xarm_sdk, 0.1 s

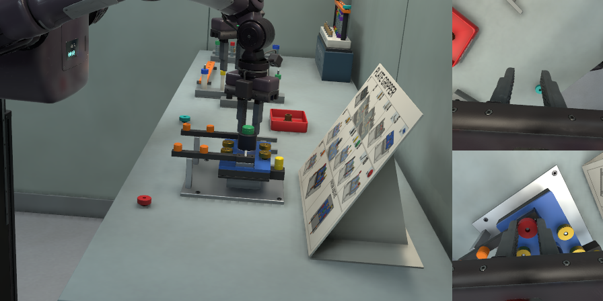R 522 28 100, 0 0 -100, 91 -40 0, 25. L 441 304 182, 0 0 -100, -74 -67 0, 36. Base. Camera 653 -1411 525, -12 94 -32, 99 14 6
right.set_servo_cartesian([522.5, 28.2, 100.5, -180.0, 0.2, 66.2])
right.set_gripper_position(194)
left.set_servo_cartesian([440.6, 304.0, 182.2, -179.9, 0.0, -47.5])
left.set_gripper_position(279)
base.move(0.0, 0.0, 0.0)

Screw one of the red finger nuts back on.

right.set_servo_cartesian([523.0, 29.1, 99.9, -180.0, 0.3, 39.2])
right.set_gripper_position(0)
left.set_servo_cartesian([440.8, 304.1, 182.1, -179.9, 0.0, -47.6])
